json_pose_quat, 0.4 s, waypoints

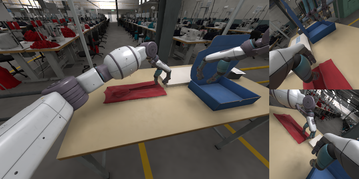R 582 -465 175, 1 0 -100, 94 34 1, 21, tips 21 37 153, 29 79 155, 6 79 154. L 747 -309 60, -1 1 -100, -1 100 1, 38, tips 22 -29 153, 30 -87 155, 6 -88 155. Base. Camera 258 -17 431, 76 -15 -63, -20 -98 0
{"right": {"position": [0.582, -0.465, 0.175], "rotation": [0.003, 0.575, 0.818, 0.002], "gripper": 0.021, "thumb": [0.021, 0.037, 0.153], "index": [0.029, 0.079, 0.155], "middle": [0.006, 0.079, 0.154]}, "left": {"position": [0.747, -0.309, 0.060], "rotation": [0.003, 0.004, -1.000, -0.006], "gripper": 0.038, "thumb": [0.022, -0.029, 0.153], "index": [0.030, -0.087, 0.155], "middle": [0.006, -0.088, 0.155]}, "base": [0.000, 0.000, 0.000]}

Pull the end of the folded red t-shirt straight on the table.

{"right": {"position": [0.582, -0.466, 0.175], "gripper": 0.022, "thumb": [0.021, 0.037, 0.154], "middle": [0.006, 0.079, 0.155]}, "left": {"position": [0.754, -0.314, 0.041]}}
